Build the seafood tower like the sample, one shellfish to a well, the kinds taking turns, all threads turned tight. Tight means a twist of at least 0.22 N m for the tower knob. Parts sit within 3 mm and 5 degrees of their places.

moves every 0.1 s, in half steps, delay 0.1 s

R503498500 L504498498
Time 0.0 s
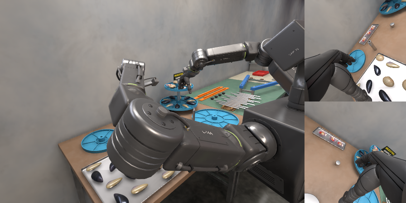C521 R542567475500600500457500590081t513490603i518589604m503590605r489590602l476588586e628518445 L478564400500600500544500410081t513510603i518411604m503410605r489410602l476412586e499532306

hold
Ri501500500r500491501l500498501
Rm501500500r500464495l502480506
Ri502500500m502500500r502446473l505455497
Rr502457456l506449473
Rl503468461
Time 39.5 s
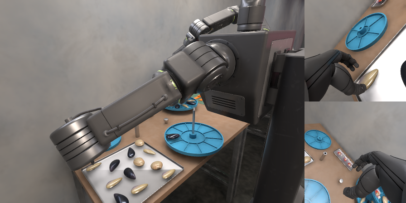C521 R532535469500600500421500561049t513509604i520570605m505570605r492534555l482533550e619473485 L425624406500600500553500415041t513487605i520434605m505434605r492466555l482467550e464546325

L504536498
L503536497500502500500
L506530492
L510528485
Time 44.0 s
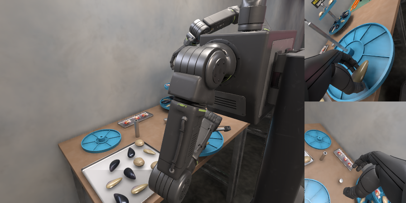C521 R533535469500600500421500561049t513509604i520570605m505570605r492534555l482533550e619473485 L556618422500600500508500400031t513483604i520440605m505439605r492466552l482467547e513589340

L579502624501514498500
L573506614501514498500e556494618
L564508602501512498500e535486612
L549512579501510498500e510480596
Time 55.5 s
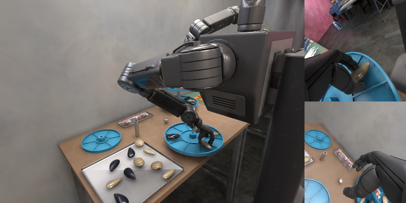C521 R533535470500600500421500561049t513509604i520570605m505570605r492534555l482533550e619473485 L560622426500600500403500474028t512483604i520443605m506442605r491465551l482467546e481532408

L507510498500512516500e525496520
L504508498t500497500e514504509
Lt500499500i500501500m500501500
Lt500501500i500499500m500499500
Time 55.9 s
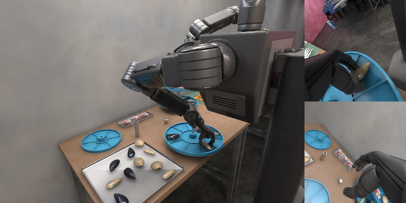C521 R533535470500600500421500561049t513509604i520570605m505570605r492534555l482533550e619473485 L561623426493600500403493479028t512483605i520443605m506442605r491465551l482467546e484532410

Lt500501500i500498500m500498500
Lt500502500i500497500m500498500
Lm500498500
Li500498500
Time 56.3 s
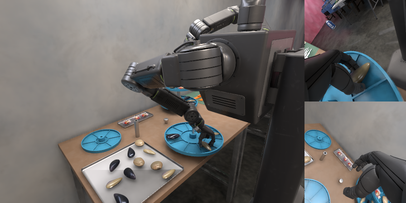C521 R533535469500600500421500561049t513509604i520570605m505570605r492534555l482533550e619473485 L561623426492600500402493479032t512485605i520441605m506440606r491465551l482467546e484532410

Lt501499500i500498500m500497500r500500502l500500501
Lt501498500m500498500r500501502l500501502
L500496497r500501503l501501502
L500490497r500500502l501500501e492502494
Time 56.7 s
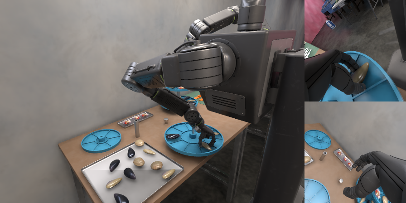C521 R533535470500600500421500561049t513509604i520570605m505570605r492534555l482533550e619473485 L561623426492600500402493479034t512485605i520438605m506438605r491466553l482467548e484532410

L497474495l501500501e481502485
L490458490500498500500r500500501l500500501e466500472
L471446476501494498500l500500501e441502446
L446444459501490498500t500502500i500497501m500497500l500500501e418504417
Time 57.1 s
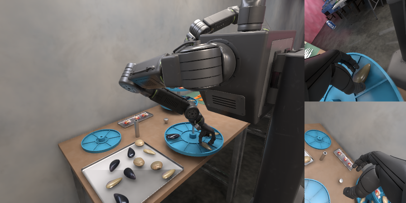C521 R533535470500600500421500561049t513509604i520570605m505570605r492534555l482533550e619473485 L560619426492600500403493479034t512484605i520438605m506437606r492466555l482468549e482533408

L417458440501484498500t500506500i500493501m500494500r500500501e404502390
L397478426500482497500i500494500
L387496418500480497500t500504500
L383506415500480497500
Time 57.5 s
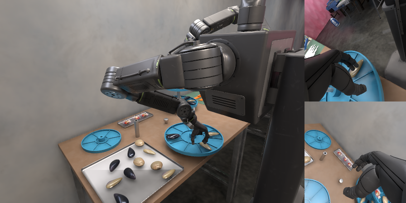C521 R533535469500600500421500561049t513509604i520570605m505570605r492534555l482533550e619473485 L548613417494600500404494471044t512489605i520432606m506432606r492466555l482468550e468533393

L383510412500480497500e430482339
L382512414500480497500e444484325
L380514413500480497500e460484315
L380514413500480497500e479480317
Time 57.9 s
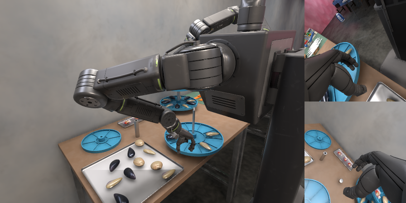C521 R533535469500600500421500561049t513509604i520570605m505570605r492534555l482533550e619473485 L530615404496600500408496461046t512490605i520432605m506432606r492466556l482468550e457531369

L380516413500480500500e495476320
L382516414500480500500e511476326
L382516417500480500500e527482331
L382514417501480498500e544490339
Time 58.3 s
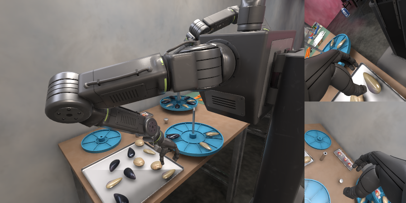C521 R532535469500600500421500561049t513509604i520570605m505570605r492534555l482533550e619473485 L511617391497600500413497451046t512490605i520432605m506432606r492466556l482468550e454527340

L382514417500480497500e552492351
L382514414500480497500e555490372
L380514413501482498500
L380512413501482498500
